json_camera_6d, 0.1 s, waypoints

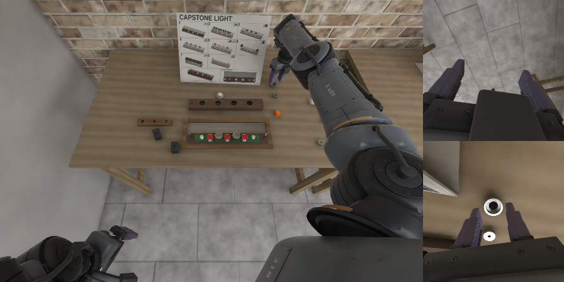R 323 -310 918, 0 42 91, 95 -29 14, 41. L -216 264 416, 0 45 89, 45 -80 40, 94. Base. Head -52 63. Camera 1567, 0 -45 -89
{"right": {"position": [0.323, -0.310, 0.918], "rotation": [-0.319, -0.859, 0.400, 0.948, -0.289, 0.136], "gripper": 0.041}, "left": {"position": [-0.216, 0.264, 0.416], "rotation": [-0.893, -0.401, 0.207, 0.451, -0.796, 0.404], "gripper": 0.094}, "base": [0.000, 0.000, 0.000], "head": [-0.906, 1.100]}

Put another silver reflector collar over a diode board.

{"right": {"position": [0.322, -0.309, 0.922], "rotation": [-0.167, -0.897, 0.408, 0.986, -0.153, 0.069], "gripper": 0.041}, "left": {"position": [-0.216, 0.264, 0.416], "rotation": [-0.892, -0.401, 0.207, 0.451, -0.796, 0.404], "gripper": 0.094}, "base": [0.000, 0.000, 0.000], "head": [-0.888, 1.098]}
